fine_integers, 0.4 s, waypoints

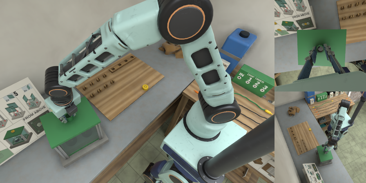R 454 347 251, 27 1 -96, 6 -100 0, 30. Base. Camera 35 426 869, 39 -48 -78, -73 -69 6
45387,34744,25094,-31055,-912,-4214,3014,0,0,0

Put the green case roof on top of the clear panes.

45314,34733,23922,-31056,-908,-4215,1563,-11,15,0
